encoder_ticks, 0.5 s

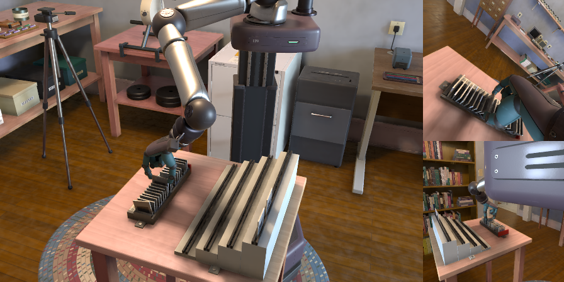R joints 60 104 70 75 52 -92 -46, 513 -301 72, 0 0 -100, -33 -94 0, 29, tips 15 16 124, 15 76 125, 7 45 63, -10 42 57, -22 41 51. Torso joints 878. Base. Camera 1408 -150 720, -86 -1 -51, -2 100 2
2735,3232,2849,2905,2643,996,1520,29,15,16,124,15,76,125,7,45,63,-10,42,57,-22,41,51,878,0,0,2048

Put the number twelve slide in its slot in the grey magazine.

2728,3245,2838,2887,2637,1012,1524,14,16,28,123,16,64,124,7,45,63,-11,43,56,-22,41,51,878,0,0,2048
